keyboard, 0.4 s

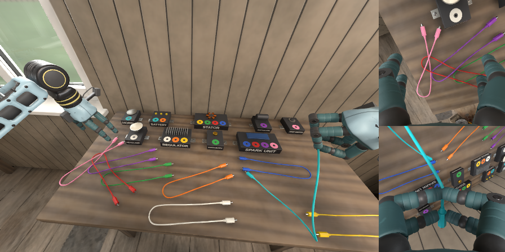R 306 275 235, -41 85 32, -83 -49 25, 0, tips 19 -4 107, 19 5 107, -19 11 107, -19 -11 107. L -340 366 383, 7 98 16, 91 0 -42, 112, tips 19 66 131, 19 -66 131, -19 -66 131, -19 66 131. Base. Camera 529, 0 68 74, 100 0 0

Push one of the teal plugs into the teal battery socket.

R> r63 w11 k12 e27 j18
